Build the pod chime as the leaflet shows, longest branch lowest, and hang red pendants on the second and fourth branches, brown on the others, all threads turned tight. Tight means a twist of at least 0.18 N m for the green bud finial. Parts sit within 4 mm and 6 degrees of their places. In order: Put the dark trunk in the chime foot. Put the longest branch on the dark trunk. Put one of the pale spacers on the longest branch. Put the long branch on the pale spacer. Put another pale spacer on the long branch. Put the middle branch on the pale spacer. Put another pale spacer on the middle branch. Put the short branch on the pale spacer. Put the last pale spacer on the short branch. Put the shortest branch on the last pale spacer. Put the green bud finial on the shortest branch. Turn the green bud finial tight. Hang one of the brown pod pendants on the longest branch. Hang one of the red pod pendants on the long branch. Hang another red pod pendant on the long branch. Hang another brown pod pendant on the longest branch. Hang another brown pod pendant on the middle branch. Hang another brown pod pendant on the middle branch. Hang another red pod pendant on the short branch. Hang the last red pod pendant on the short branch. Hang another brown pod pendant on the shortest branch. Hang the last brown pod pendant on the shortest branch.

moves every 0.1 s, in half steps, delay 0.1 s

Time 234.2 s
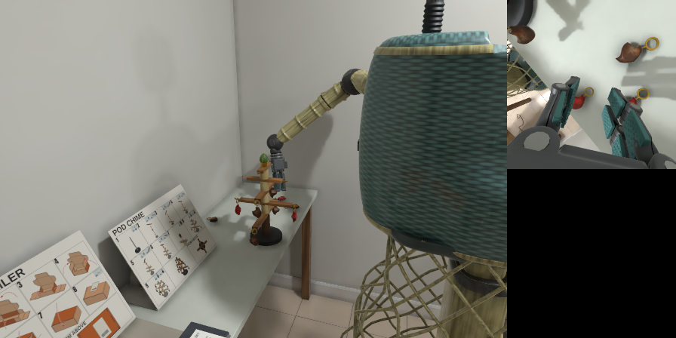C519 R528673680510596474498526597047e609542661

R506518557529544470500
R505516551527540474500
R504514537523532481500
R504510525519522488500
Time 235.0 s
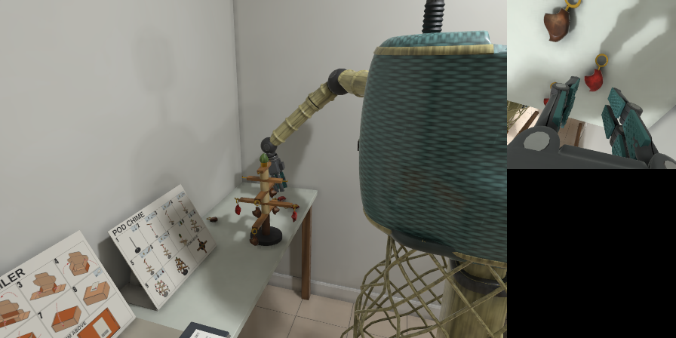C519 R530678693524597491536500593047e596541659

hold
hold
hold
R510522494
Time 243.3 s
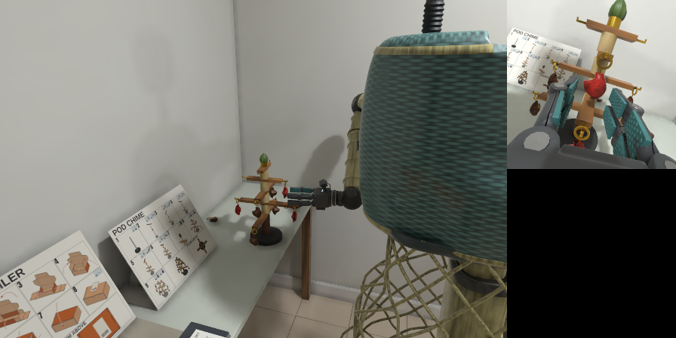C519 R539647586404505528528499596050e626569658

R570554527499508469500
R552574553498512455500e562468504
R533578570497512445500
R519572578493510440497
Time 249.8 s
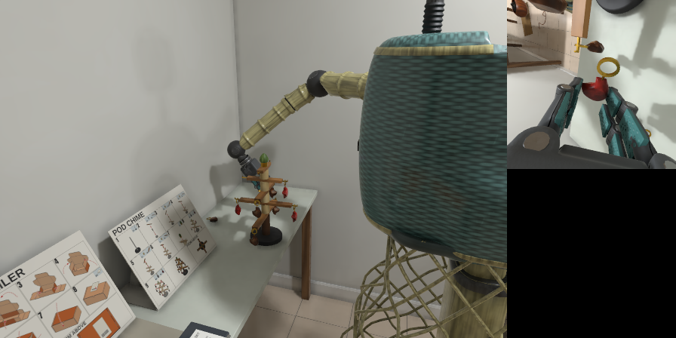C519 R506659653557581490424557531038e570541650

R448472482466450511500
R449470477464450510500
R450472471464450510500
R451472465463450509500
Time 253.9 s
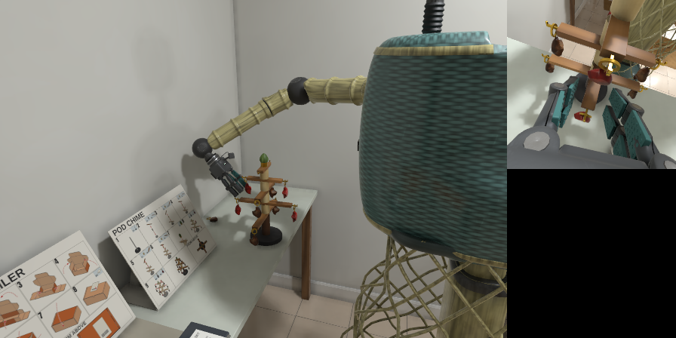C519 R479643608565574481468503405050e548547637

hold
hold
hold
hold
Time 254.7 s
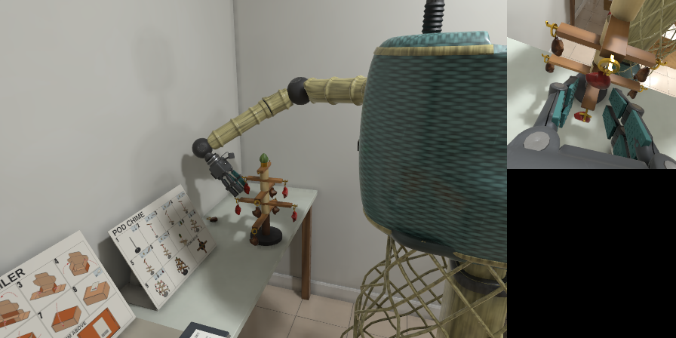C519 R479643608565574481468503405050e548547637

hold
hold
hold
hold
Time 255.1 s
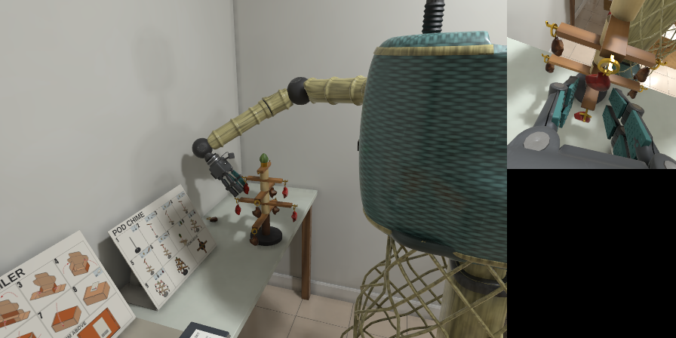C519 R479643608565574481468503405050e548547637

hold
hold
R484480504
R467462509
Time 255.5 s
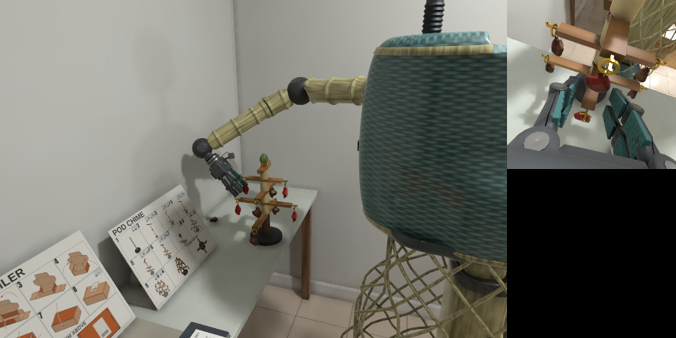C519 R478641609565574481468503405050e547546636

R466464511503504502500
R477484508510510503500
R485498510518520506500
R486508513527530506500
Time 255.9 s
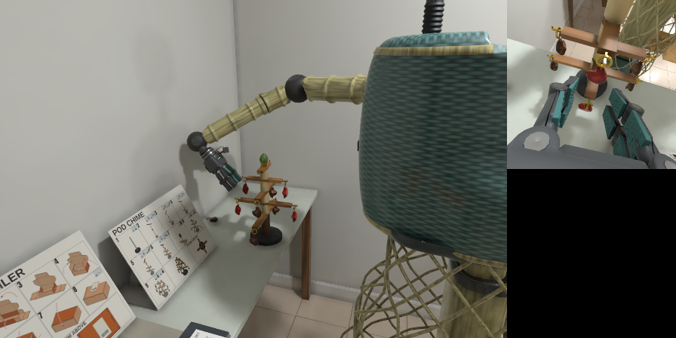C519 R472637611561577481461508408050e546543635

R486514517533538507500
R484520516536544509497
R486522517535548511500
R487520518534550513500
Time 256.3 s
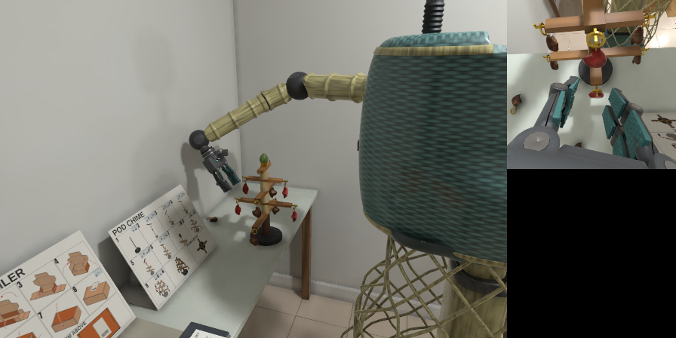C519 R469641615551585484434526430047e548541637

R486520520532552512500
R486522517531552511500
R484522516528554512500
R484522516525554512500
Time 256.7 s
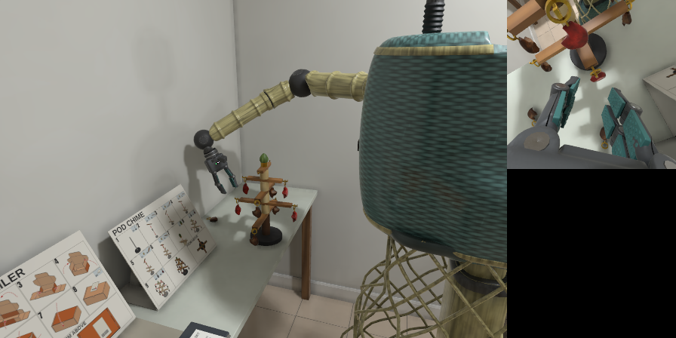C519 R465646619537592487411531467047e551539639

R488522516524554511500
R488522516524556511500
R486522517522558510500
R487522515519558511500
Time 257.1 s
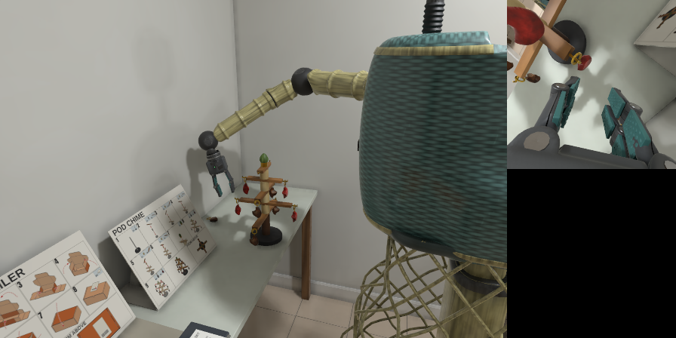C519 R463651623525596490404526512047e553537641

R487524515517558510500
R488524514516558512500
R488524514515558511500
R487522515513558510500
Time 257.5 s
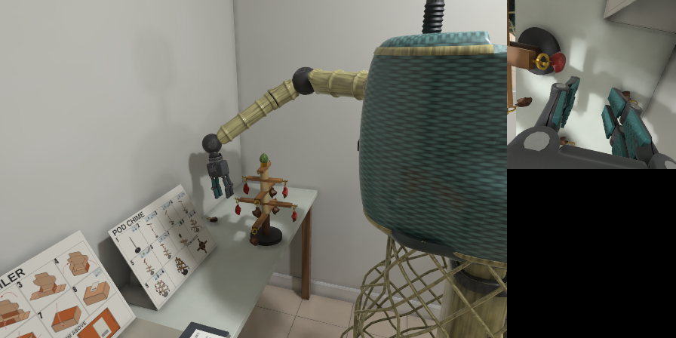C519 R460656626513599494417515554047e554537641

R487524515510560510500
R486526513510560510500
R486526513508560509500
R487524511507560508500
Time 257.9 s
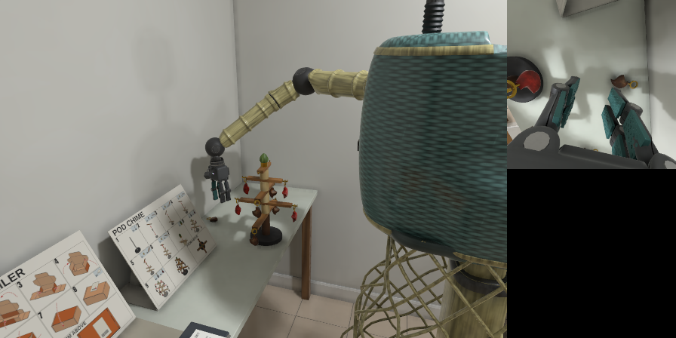C519 R457662629504600497448505585047e554538641

R487526511505560507500
R485524510505560507500
R487526511504562505500
R486526508504562505500
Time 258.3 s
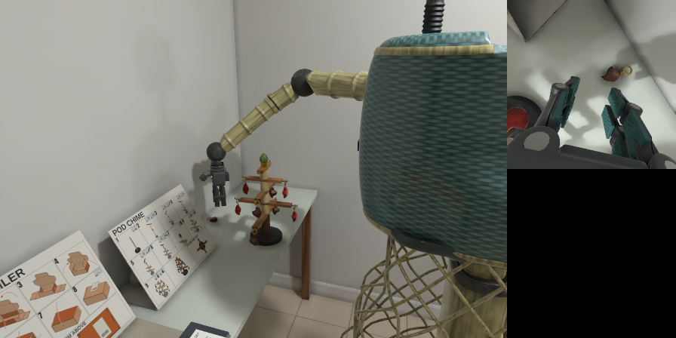C519 R454667632499600500491500600047e552539640

R484526507502560504500
R485526510502560504500
R486526508502560504500
R484526507501560503500
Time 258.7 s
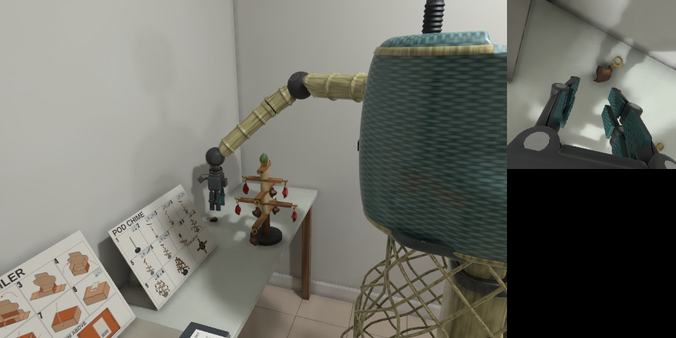C519 R450673634496600503535499594047e547542637

R484524507501558503500
R484522507501554503500
R488516505501542503500
R492512502501530503500
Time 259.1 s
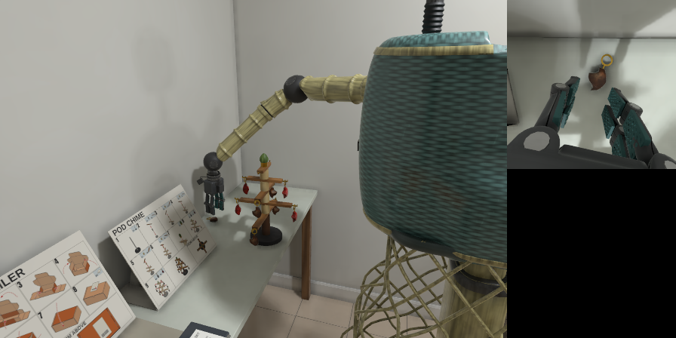C519 R447678636496600504568500573047e543545634

R495504501502516501500
hold
hold
R503500499
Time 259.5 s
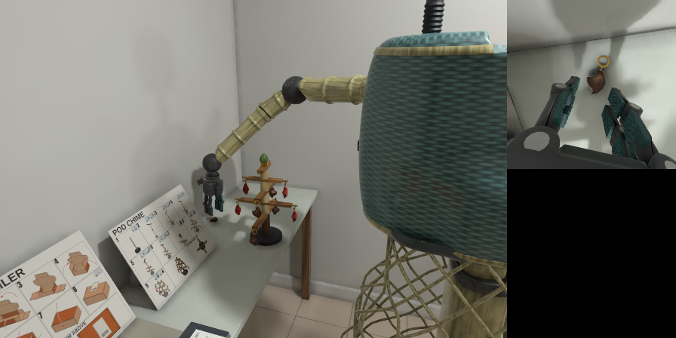C519 R446679636496600505573500568047e542545633

hold
hold
R501524503499502502500
R501546505499504502500
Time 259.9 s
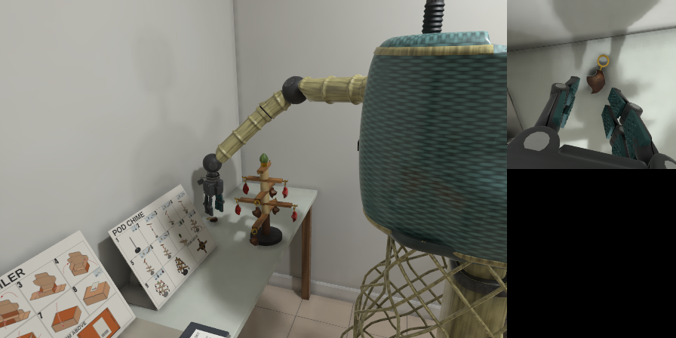C519 R447680636495600505573500568047e542547633

R503556506
R500548504
R499538502
R499528497
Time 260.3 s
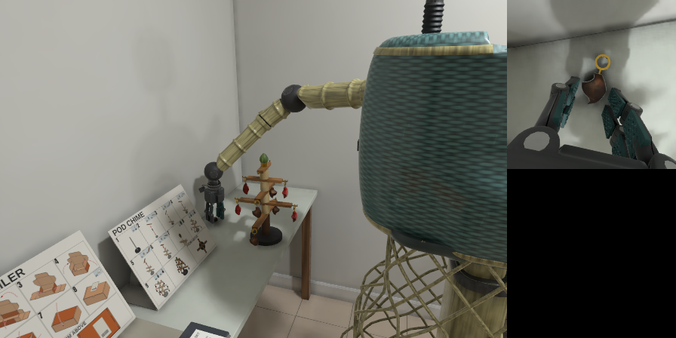C519 R447691637495600504574501567047e541555630

R499514497
R501506498
hold
R500500500500502500489
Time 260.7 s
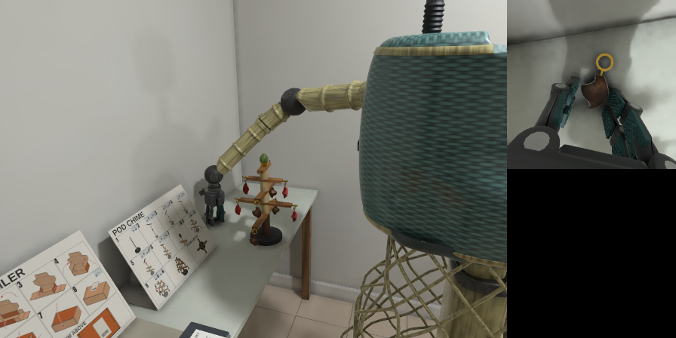C519 R447693637495600505574501567047e541557630

hold
hold
R501502498
hold
R501502498500500500497
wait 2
R501476498
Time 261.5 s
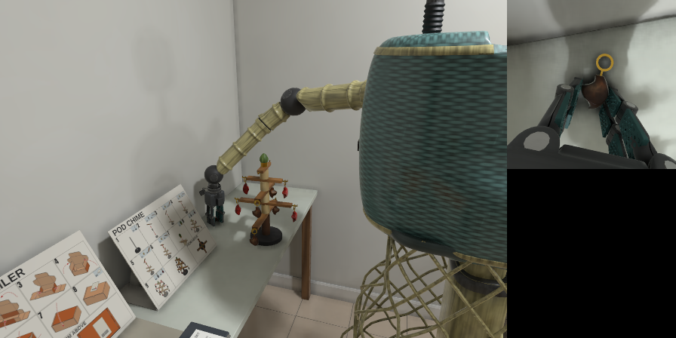C519 R447693637495600505575500566038e540557630

R503450499500498500500
R515436502501488503500
R535440499501474505500
R558434503499460509500
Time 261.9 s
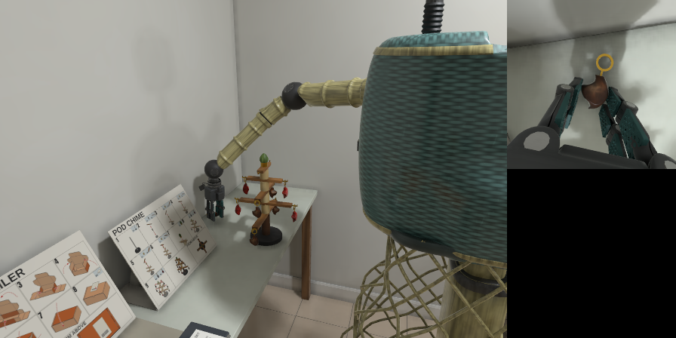C519 R449683637493600505570501571038e546546635

R575422506497448512500
R584416507497442512500
R586414503497440512500
R585416501496438514500
